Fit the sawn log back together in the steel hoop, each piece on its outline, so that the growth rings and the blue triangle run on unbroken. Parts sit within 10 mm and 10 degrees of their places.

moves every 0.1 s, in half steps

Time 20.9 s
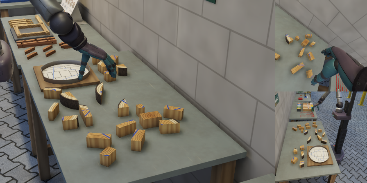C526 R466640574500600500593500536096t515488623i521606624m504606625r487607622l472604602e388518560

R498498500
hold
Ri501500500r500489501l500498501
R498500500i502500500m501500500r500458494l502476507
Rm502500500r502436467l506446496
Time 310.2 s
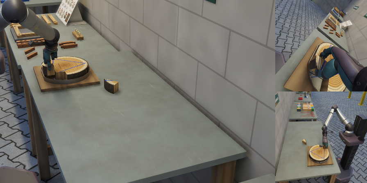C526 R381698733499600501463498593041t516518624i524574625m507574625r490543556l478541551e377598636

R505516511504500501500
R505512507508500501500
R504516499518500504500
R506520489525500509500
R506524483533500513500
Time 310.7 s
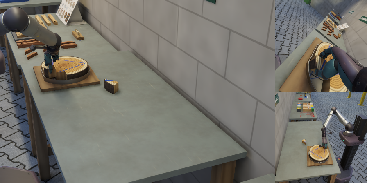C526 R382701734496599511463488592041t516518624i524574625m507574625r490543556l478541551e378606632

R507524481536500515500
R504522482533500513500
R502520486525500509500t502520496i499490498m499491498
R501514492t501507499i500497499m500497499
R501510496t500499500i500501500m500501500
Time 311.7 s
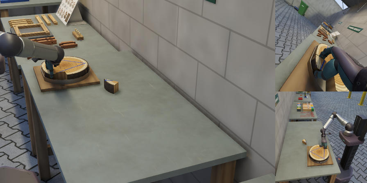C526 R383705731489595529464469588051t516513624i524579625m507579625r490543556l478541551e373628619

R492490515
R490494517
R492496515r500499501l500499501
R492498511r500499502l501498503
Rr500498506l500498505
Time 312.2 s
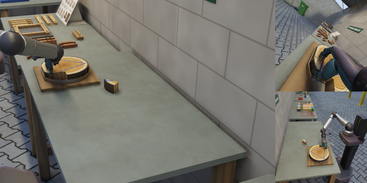C526 R382704734489595529464469588051t516513624i524579625m507579625r490542557l479540553e375627621

Rt499501500i499500500r500499504
Rl500500502
Rr500500502l501500502
hold
R498496500r500500502
R498482502490500497500r500500502l500500502
R500466502481500491500t500498500i500503500m500503500r500500502
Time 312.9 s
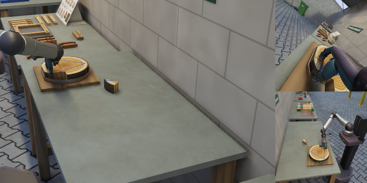C526 R382704734489595528464470589051t515513624i523579625m507579625r490541563l479539558e375626621

R514458500471504488500r500500502
R535460497467510487500
R575472486465522489500r500499501
R614484477467532489500r500499501l500500501
R645492469477540493500
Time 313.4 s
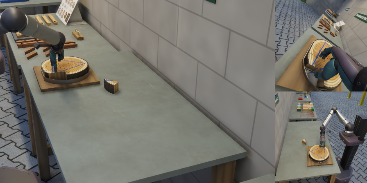C526 R392698732497600507472492596056t515511624i523582625m507582625r490540565l478539559e377604632

R663494462486544496500
R671496459494548497500
R672498455498548500500
R671498457500548498500
R672500455500548498500
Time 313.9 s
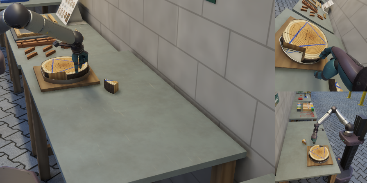C526 R425697724499600502502498600056t515511624i523582625m507582625r490540566l478539560e379603636

R673504457500548498500
R671508457500548498500
R657514461500544498500
R636518466498538498500
R600518475498528498500e530540528
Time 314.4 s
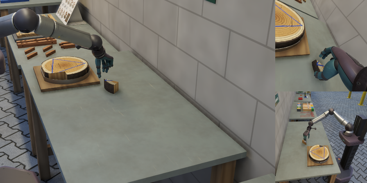C526 R458699716500600502533498594056t515511624i523582625m507582625r490540566l478539560e387610642

R569516483500520500500e523534521
R538510491
hold
hold
R500500500498500498500
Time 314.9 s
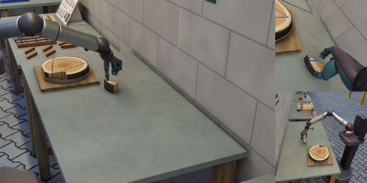C526 R467702714500600502541498591056t515511624i523582625m507582625r490540566l478539560e389614644

hold
R498498500
R498500500
R498506500
R498518502
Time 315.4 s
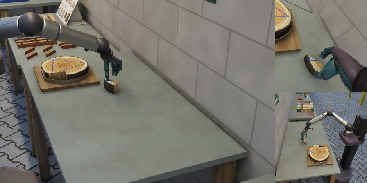C526 R467702713501600502541498591056t515511624i523582625m507582625r490540566l478539560e390614645

R500532502
R500542502t500505500i500495500m500495500
R498544502
R498540500t500505500i500495500
R496532499t500504500i500495500m500496500
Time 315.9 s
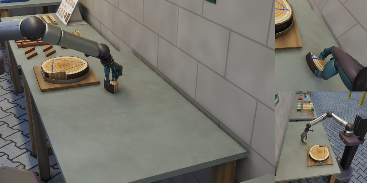C526 R467710714501600502541498591046t515516624i523577625m507577625r490540566l478539560e391619645

R498522500t500504500m500496500
Rt500499500i500496500m500496500
Ri500501500m500496500
Rt500509499i500497500r500500499l501500499
Rt501520496i499493499m499493498r500500497l501500497
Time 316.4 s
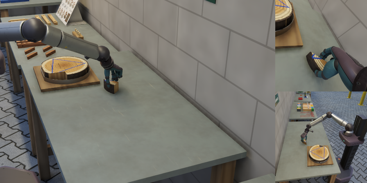C526 R467712714501600502541498591041t515518624i524574625m507573625r490540565l479539559e392621645

Rt502528494i499488498m499490497
Rt502525494m499488496r500500497
Rt502525493i499487497m500486495r500500497l501500497
hold
Rr500500497
Rm499486496r500500497l500500498
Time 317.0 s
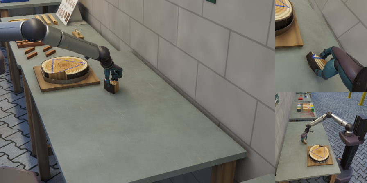C526 R467712714501600502541498591038t515520624i524572625m507573625r490540560l479539555e392621645

hold
R496496501
Rt501525494r500501498l500501498
hold
hold
R498484500r499501499l500501499
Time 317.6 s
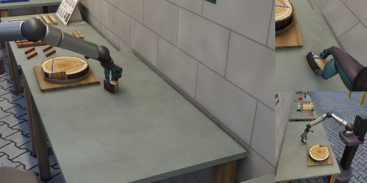C526 R467712714501600502541498591038t515519624i523572625m506573625r491540557l479540552e392621645

R496468501
R481444504500494500500
R459426506500488500500r500502500l500501500
R420414511500474500500
R378412518500462500500
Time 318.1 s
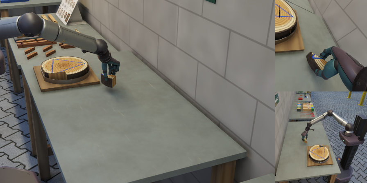C526 R462702715501600502536498593038t515519624i523572625m506573625r490542556l478542551e388613643

R348426522500452500500e446442450
R331442525500446500500
R325464526500444500500
R323480526500444500500
R321492526500442502500
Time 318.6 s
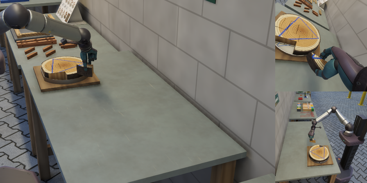C526 R431692719501600502502498600038t515519624i523572625m506573625r490543556l478542551e378603634

R325496524500444502500
R337498522500448502500
R358498521500454502500
R393498516502466502500
R424500510502476502500
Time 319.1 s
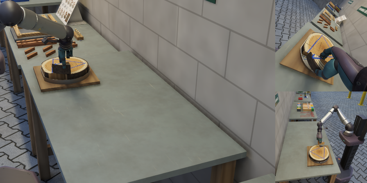C526 R401691724500600501469499595038t515519624i523572625m506573625r490543556l478542551e373599631

R457500506
R477498503
hold
R496498499500498500500
hold
hold
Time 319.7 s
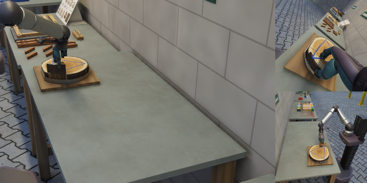C526 R396691725499600502463498593038t515519624i523572625m506573625r490543556l478542551e373599631

R493512505500504500500t503526494r500500499
R491524509500508500500
R491534509
R493534507
R499530510
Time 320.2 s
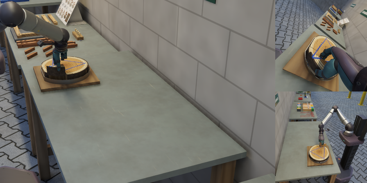C526 R395696726499600502466498594038t515519625i523572625m506573625r490543556l478542551e375601632

R502522512
R504516513502502500500
R503512506508500501500
R504514499516500504500
R506518489525500507500
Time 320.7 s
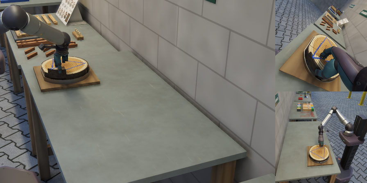C526 R396700728498600505466495594038t515519625i523572625m506573625r490543556l478542551e377605632

R506522485531500510500e481612429
R505524480535500513500e474622428
R504522482531500510500
R502520486523500507500t501520495i499491498m500490497
R501514492514500504500t500507499i500497499m500497499
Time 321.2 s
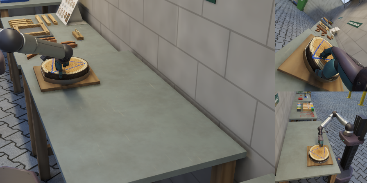C526 R397704725491596525468474591038t515519625i523572625m506573625r490543556l478542551e373626620

R499510496t500499500i500501500m500501500
R498504498t500497500i500503500m500503500
R498500498t500496500i500505500m500505500
R498494498502500500500
R498490500t500497500
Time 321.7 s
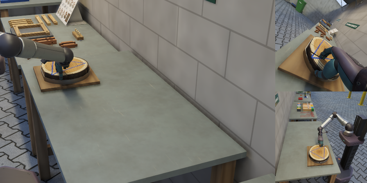C526 R397705725490596528468471590047t515515625i524577625m507578625r490543556l478542551e372629618

R495490509
R492492517
R491494519r500500501
R494496515t500501500r500497503l500500503
R495498509r500498506l501498505
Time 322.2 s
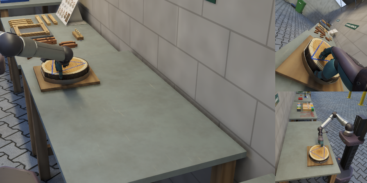C526 R397704727490595528468470590050t515513625i524578625m507579625r490542557l478542552e373628619

Rr500499504l500499503
Rt500501500r500500503l501498505
Rr500500502
hold
Rr500500502l500500502
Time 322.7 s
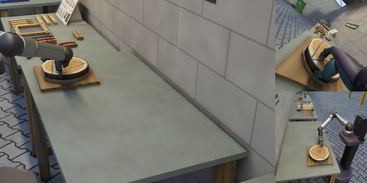C526 R396704728490595529468470590049t515514625i524578625m507579625r490540563l479539558e374628619

R498496500r500500502l500500501
R498478502490500497500r500500502
R496456499479500493500t500494500i500507501m500506500r500500502
R496432485469500490500t500482500i500519501m500518500
R493416465465500487500t500477499i500524500m500527500
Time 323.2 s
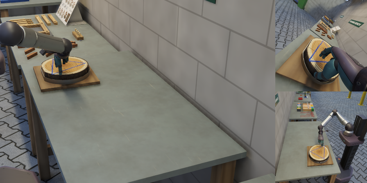C526 R396697726494598518467481592071t515504625i524591626m507590626r490540566l479539559e374618622

R492410428465500487500t500480499
R491412404467500487500t500488498
R491424404475500493500i500504499
R492436424i500503499
R494450455
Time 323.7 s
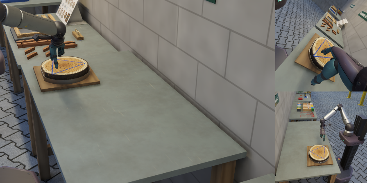C526 R395682710500600501467499594096t515488623i524605625m507606625r490540566l479539559e360595622

R497462477498500500500
R499476492
hold
hold
R498498500
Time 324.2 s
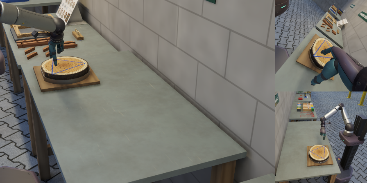C526 R395678708500600500467500594096t515488623i524603625m507606625r490540566l479539559e356593621

hold
hold
hold
hold
R498500500
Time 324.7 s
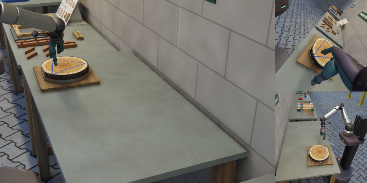C526 R395678708500600500467500594096t515488623i524603625m507606625r490540566l479539559e356593621

hold
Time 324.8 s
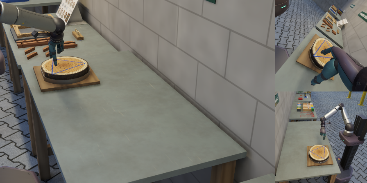C526 R395678708500600500467500594096t515488623i524603625m507606625r490540566l479539559e356593621

hold
hold
hold
hold
hold
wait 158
done
